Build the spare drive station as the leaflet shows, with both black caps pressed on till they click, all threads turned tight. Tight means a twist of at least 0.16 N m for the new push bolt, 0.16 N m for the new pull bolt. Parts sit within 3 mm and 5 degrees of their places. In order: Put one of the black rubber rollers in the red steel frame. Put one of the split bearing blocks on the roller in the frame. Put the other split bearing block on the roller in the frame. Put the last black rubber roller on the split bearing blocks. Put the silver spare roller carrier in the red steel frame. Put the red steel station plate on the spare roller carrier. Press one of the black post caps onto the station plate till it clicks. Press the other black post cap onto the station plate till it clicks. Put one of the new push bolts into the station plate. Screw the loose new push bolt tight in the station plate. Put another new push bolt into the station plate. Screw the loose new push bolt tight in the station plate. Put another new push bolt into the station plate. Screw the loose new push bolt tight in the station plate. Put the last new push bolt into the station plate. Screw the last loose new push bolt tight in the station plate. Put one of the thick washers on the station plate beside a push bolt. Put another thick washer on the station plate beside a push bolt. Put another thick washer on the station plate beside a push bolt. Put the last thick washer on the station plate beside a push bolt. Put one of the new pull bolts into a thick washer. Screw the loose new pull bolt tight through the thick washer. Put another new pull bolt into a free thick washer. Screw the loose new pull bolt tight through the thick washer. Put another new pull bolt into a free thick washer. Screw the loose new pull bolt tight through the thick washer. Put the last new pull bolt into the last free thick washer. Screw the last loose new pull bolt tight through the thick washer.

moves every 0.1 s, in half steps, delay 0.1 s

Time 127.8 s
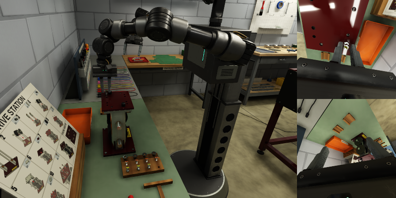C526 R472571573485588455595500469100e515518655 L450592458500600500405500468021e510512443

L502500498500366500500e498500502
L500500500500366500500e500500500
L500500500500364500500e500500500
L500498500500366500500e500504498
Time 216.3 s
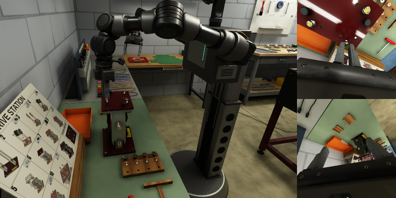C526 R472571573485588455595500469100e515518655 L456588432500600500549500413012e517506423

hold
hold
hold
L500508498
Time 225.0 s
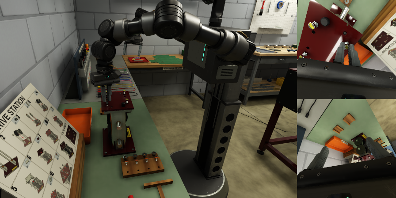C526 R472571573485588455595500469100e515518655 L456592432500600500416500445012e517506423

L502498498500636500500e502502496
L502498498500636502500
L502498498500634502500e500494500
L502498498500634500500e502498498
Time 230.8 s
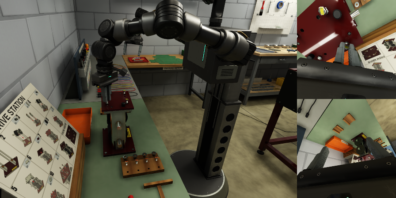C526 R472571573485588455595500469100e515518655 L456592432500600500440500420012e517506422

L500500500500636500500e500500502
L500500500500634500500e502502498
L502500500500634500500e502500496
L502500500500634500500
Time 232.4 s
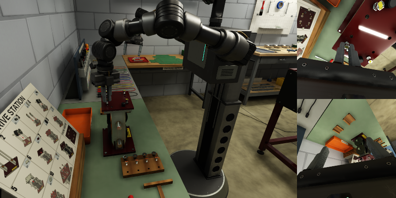C526 R472571573485588455595500469100e515518655 L456592432500600500587500549012e517506422

L500500498500586500509
hold
L500500498500508500500
L500500500500492500500
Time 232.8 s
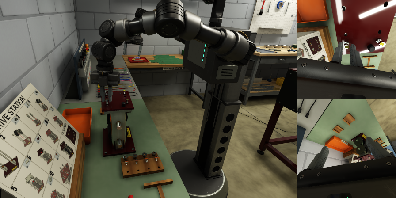C526 R472571573485588455595500469100e515518655 L456592432500600500600500493020e517505423

L500500500500450500500
L500500502500404500500
L502502500500374500500
L502502500500368500500
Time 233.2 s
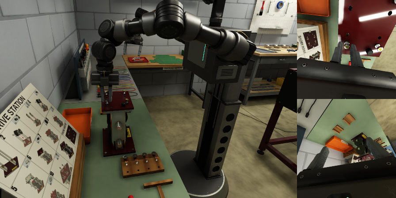C526 R472571573485588455595500469100e515518655 L456592432500600500599500511021e517507422

L502500498500366500500e496516494
L500500500500364500500e498506500
L500498500500364500500e500498502
L500500502500366500500e500498502
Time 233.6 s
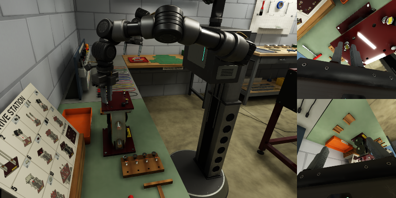C526 R472571573485588455595500469100e515518655 L456592432500600500547500588021e516510420

L500500502500366500500e500498502
L500500502500366500500e500500502
L500500500500364500500e500500502
L500498500500366500500e500500500
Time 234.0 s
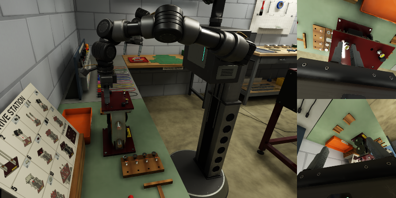C526 R472571573485588455595500469100e515518655 L456592432500600500461500592021e516510421

L500498500500366500500e500500500
L500500502500366500500e500502500
L500502500500366500500e500502500
L500500500500366500500e500498502
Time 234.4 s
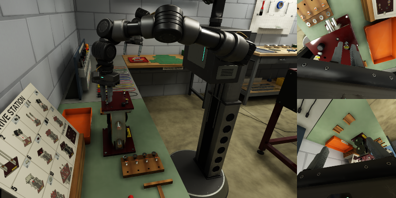C526 R472571573485588455595500469100e515518655 L456592432500600500404500528021e516510421

L500500498500364500500e498502502
L500500500500364500500e500500502
L500500500500364500500e500502500
L500500500500366500500e500498502
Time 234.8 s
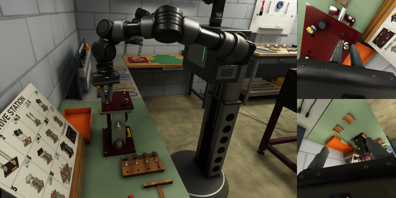C526 R472571573485588455595500469100e515518655 L456592432500600500417500444021e516510421

L500500500502364500500e498502500
L500500498502366500500e500498500
L500500498500366500500
L502498498500374500500e498510496
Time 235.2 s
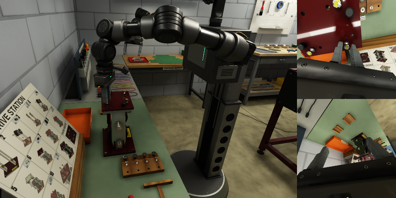C526 R472571573485588455595500469100e515518655 L456592432500600500491500400021e516510421

L502500500500414500500
L500498498500462500487
L500500500500492500500
hold
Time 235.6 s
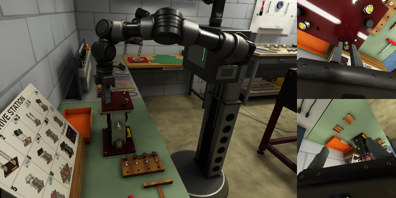C526 R472571573485588455595500469100e515518655 L456592432500600500548500412021e516512421

hold
hold
hold
L502500500500550500500
L500500500500598500500
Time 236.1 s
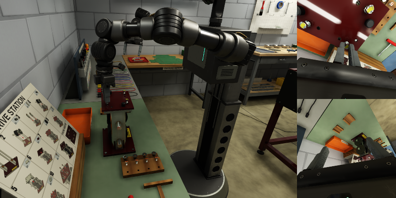C526 R472571573485588455595500469100e515518655 L456592432500600500549500413012e516512421

L500500500500630500500e506472508
L502500500500632500500
L502500500500634500500
L502500500498636500500e502492504
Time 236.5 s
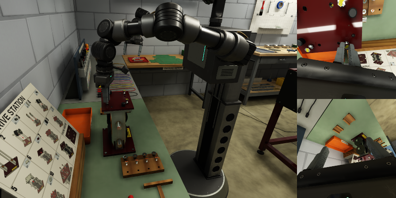C526 R472571573485588455595500469100e515518655 L456592432500600500490500401012e517508422

L502500500498634500500e500502500
L502500500500634500500
L502500498500634500500e500498500
L502500498500636500500e500500500
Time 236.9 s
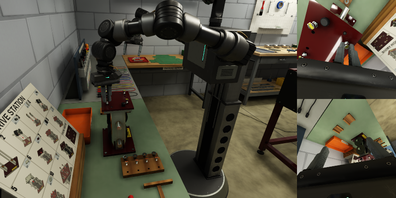C526 R472571573485588455595500469100e515518655 L456592432500600500411500454012e517507422

L502500498500634500500e500502498
L500500498500636500500e500500500
L500500498500634502500e500502496
L500500498500634502500e500502496
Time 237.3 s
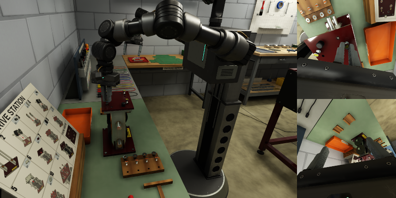C526 R472571573485588455595500469100e515518655 L456592432500600500409500540012e517506422

L500500498500634500500
L500500498500634500500e500496502
L500500498500636500500e502500498
L500500498500634500500e500506496
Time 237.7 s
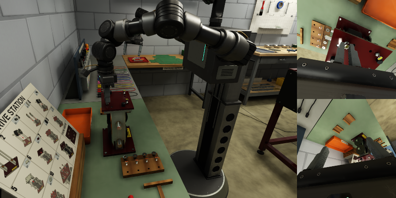C526 R472571573485588455595500469100e515518655 L457592432500600500473500596012e517506422

L498500498500636500500e500504500
L498500498500636502500e500500498
L498500500500634502500e500500498
L498500500500634500500e500502500
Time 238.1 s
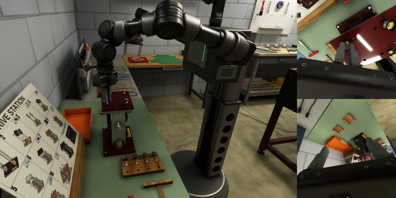C526 R472571573485588455595500469100e515518655 L457592432500600500557500582012e517507422

L498500500500634500500e500500502
L498500500500628500510
L500500500500588500509
hold
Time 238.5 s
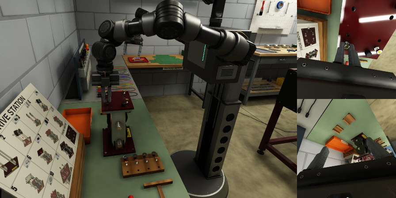C526 R472571573485588455595500469100e515518655 L456592432500600500600500509012e517506422

L500500500500508500500
L500500500500492500500
L500500500500452500500
L500502500500408500500
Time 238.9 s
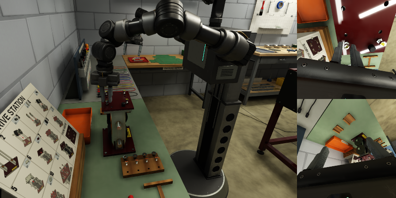C526 R472571573485588455595500469100e515518655 L456593432500600500600500492021e517505423

L500502500500378500500
L502502500500372500500
L502500500500368500500e498516490
L502500500500370500500e500508494
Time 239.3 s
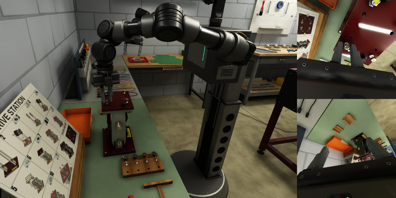C526 R472571573485588455595500469100e515518655 L456593432500600500582500557021e516509421

L502498500500372500500e500498500
L500500500500372500500
L500500500500370500500e500500500
L500502500500368500500e500496502
